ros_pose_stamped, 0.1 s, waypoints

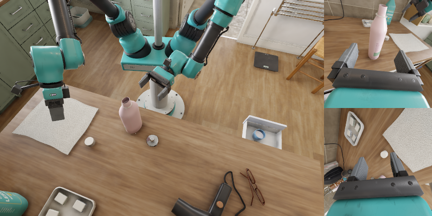R 703 -295 367, 57 -2 -82, -69 -55 -47, 58. L 545 24 328, 81 -58 -11, -58 -82 0, 94. Camera 982 107 913, -52 -4 -86, -8 100 0
right_pose: {position: {x: 0.7034, y: -0.2953, z: 0.3671}, orientation: {x: -0.838, y: 0.457, z: -0.266, w: 0.135}}
right_gripper: {position: 0.0584}
left_pose: {position: {x: 0.5451, y: 0.0239, z: 0.3277}, orientation: {x: 0.710, y: -0.225, z: 0.635, w: 0.204}}
left_gripper: {position: 0.0939}

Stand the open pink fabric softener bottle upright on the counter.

finished: true
